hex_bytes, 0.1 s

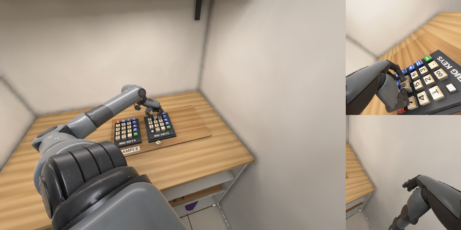R 340 199 133, 0 100 0, 77 0 64, 96, tips 17 -13 122, 29 106 123, 6 107 125, -18 107 121. L -109 548 602, 0 100 0, -90 1 -44, 6, tips 17 -30 107, 25 -61 109, 6 -45 63, -14 -43 57. Base. Head 50 42. Camera 607, 0 67 75, 100 0 0

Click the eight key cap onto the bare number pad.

8008008008008008000008008008008008008008008008008008008007FF80F81B8018017D5FFF800800800800800800800800800800800800800800800800800
